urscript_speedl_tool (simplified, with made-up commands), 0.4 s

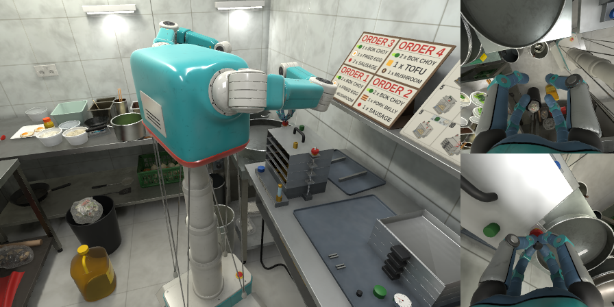R 245 483 1112, 2 100 1, -26 0 96, 7, tips 0 -9 122, 10 0 122, 0 12 122, -11 0 122. L -40 424 1315, 0 100 0, 75 0 -66, 40, tips 0 26 123, 26 0 123, 0 -27 123, -27 0 123. Base. Camera 746, -1 52 86, 100 2 0

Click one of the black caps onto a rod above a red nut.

right: speedl(in_tool([0.001, -0.002, 0.020, 0.00, 0.00, 0.00]), a=5)
right: rq_move(255)
right: set_thumb([0.000, 0.000, 0.000])
right: set_index([0.000, 0.000, 0.000])
right: set_middle([0.000, 0.000, 0.000])
right: set_ring([0.000, 0.000, 0.000])
left: speedl(in_tool([0.000, 0.000, 0.000, 0.00, 0.00, 0.00]), a=5)
left: rq_move(175)
left: set_thumb([0.000, 0.000, 0.000])
left: set_index([0.000, 0.000, 0.000])
left: set_middle([0.000, 0.000, 0.000])
left: set_ring([0.000, 0.000, 0.000])
set_base([0.000, 0.000, 0.000])
